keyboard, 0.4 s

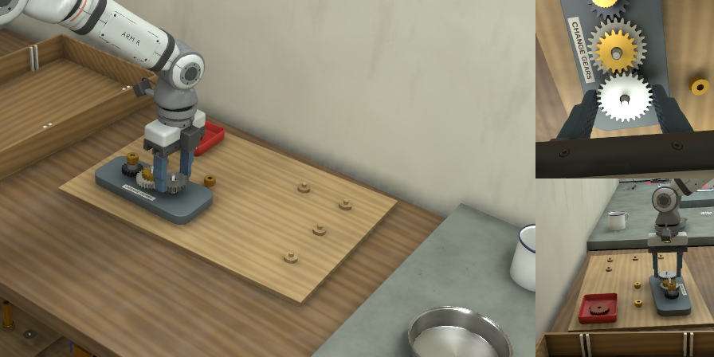R -94 880 1344, -1 100 0, 59 0 81, 57. Base. Camera 948, 5 54 84, 100 -9 0

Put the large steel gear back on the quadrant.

> f3 x11
